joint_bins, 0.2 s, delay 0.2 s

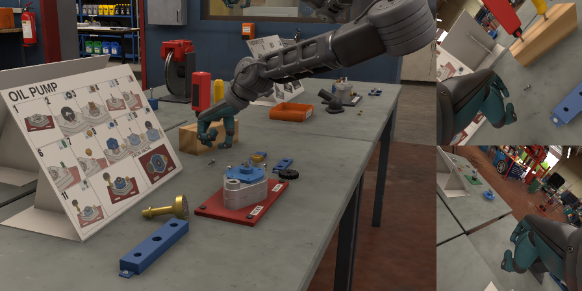R joints -1 72 28 126 72 -89 25, 441 -417 388, 1 -1 -100, 100 2 1, 13, tips 17 27 107, 17 67 108, 6 43 74, -10 41 66. L joints 30 72 -61 114 40 -38 22, 474 318 57, 7 15 -99, -86 51 2, 8, tips 17 -31 106, 18 -63 108, 7 -44 74, -10 -40 66. Torso joints 430. Base. Camera 397 1468 417, 6 -96 -29, -100 -6 1

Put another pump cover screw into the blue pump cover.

128 128 128 128 128 128 128 33 128 128 128 128 128 128 128 128 128 128 128 128 134 125 119 121 143 133 113 20 128 128 128 128 128 128 128 128 128 128 128 128 128 128 128 128
